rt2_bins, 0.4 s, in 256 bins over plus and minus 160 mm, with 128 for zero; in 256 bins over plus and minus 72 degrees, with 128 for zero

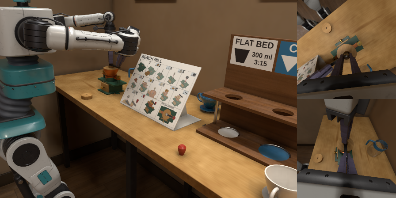R 569 85 192, 10 67 -74, 99 -16 -2, 4. L 570 174 192, 0 -1 -100, 43 90 -1, 24. Base. Camera -198 -1109 492, 61 72 -34, 77 -64 3

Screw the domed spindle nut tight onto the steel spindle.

0 128 128 128 128 128 128 255 128 128 128 128 128 130 178 128 128 128
